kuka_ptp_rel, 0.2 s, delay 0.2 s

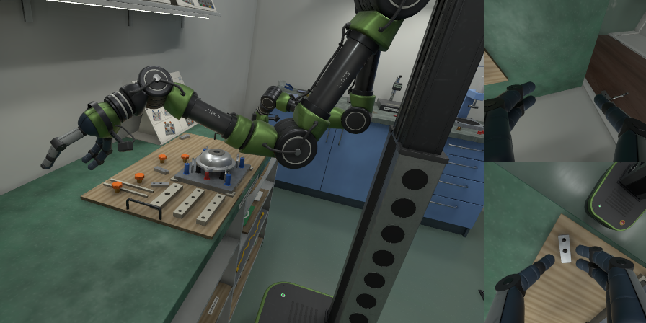R joints 8 -12 109 -29 -69 -132, 426 -318 64, 0 0 -100, -61 79 0, 31, tips 0 -25 145, 12 24 146, -12 23 146. L joints 22 16 97 -43 -61 -105, 636 522 246, 52 27 -81, 4 94 34, 89, tips 0 53 145, 12 -53 146, -12 -53 146. Torso joints 774. Base. Camera 142 983 560, 23 -88 -41, -94 -31 12

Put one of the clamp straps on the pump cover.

R: PTP_REL {A1 -0.08, A2 0.19, A3 -3.05, A4 -0.67, A5 2.44, A6 1.64}
R: GRIP(17.0)
R: SET_thumb({thumb_x 0.0, thumb_y 4.6, thumb_z 0.0})
R: SET_index({index_x 0.0, index_y -8.1, index_z 0.0})
R: SET_middle({middle_x 0.0, middle_y -2.1, middle_z 0.0})
L: GRIP(88.6)
